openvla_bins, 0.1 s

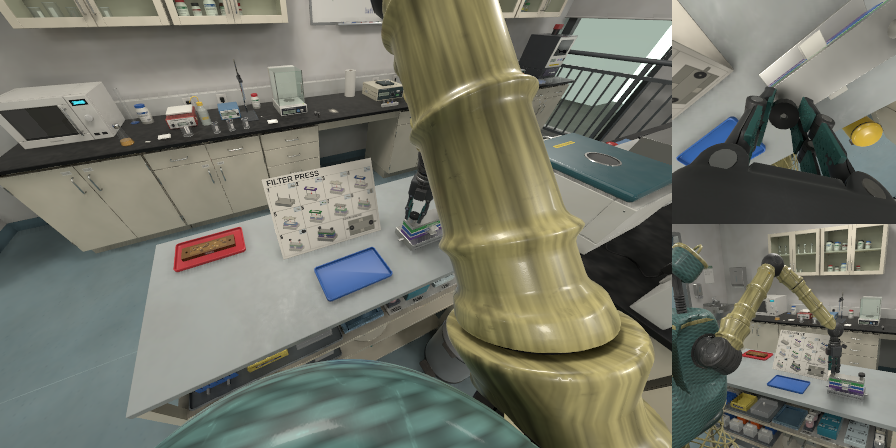R 289 -37 818, 0 72 69, 88 33 -35, 32. Base. Head -14 44. Camera 687, 0 -72 -69

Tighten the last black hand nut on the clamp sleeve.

128 128 128 128 103 103 105 128 128 128 128 128
